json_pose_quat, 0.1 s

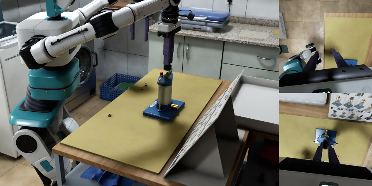R 563 -99 246, 0 0 -100, -41 -91 0, 21. L 420 230 249, 0 0 -100, 97 -22 0, 60. Base. Camera 535 -1424 713, -6 90 -42, 100 7 1
{"right": {"position": [0.563, -0.099, 0.246], "rotation": [0.000, 0.977, -0.211, -0.001], "gripper": 0.021}, "left": {"position": [0.420, 0.230, 0.249], "rotation": [0.000, -0.782, -0.623, 0.001], "gripper": 0.060}, "base": [0.000, 0.000, 0.000]}

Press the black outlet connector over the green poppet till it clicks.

{"right": {"position": [0.563, -0.099, 0.245], "rotation": [0.001, 0.978, -0.210, -0.001], "gripper": 0.000}, "left": {"rotation": [0.001, -0.782, -0.624, 0.002]}}
